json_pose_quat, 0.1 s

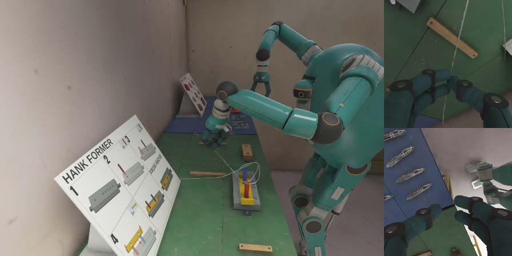R 300 -222 190, 0 1 -100, -94 34 0, 16, tips 0 -17 145, 12 16 147, -12 16 147. L 543 323 128, 24 -30 -92, 81 59 1, 0, tips 0 7 144, 12 -4 143, -12 -4 143. Base. Camera 488 1162 494, 14 -93 -33, -99 -14 -3
{"right": {"position": [0.300, -0.222, 0.190], "rotation": [0.001, -0.573, 0.819, 0.002], "gripper": 0.016, "thumb": [0.000, -0.017, 0.145], "index": [0.012, 0.016, 0.147], "middle": [-0.012, 0.016, 0.147]}, "left": {"position": [0.543, 0.323, 0.128], "rotation": [0.178, 0.448, 0.872, -0.083], "gripper": 0.000, "thumb": [0.000, 0.007, 0.144], "index": [0.012, -0.004, 0.143], "middle": [-0.012, -0.004, 0.143]}, "base": [0.000, 0.000, 0.000]}

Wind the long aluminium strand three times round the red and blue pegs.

{"right": {"gripper": 0.017, "middle": [-0.012, 0.016, 0.146]}, "left": {"position": [0.544, 0.333, 0.145], "rotation": [0.227, 0.418, 0.873, -0.102], "thumb": [0.000, 0.004, 0.143], "index": [0.012, -0.002, 0.143], "middle": [-0.012, -0.003, 0.143]}}
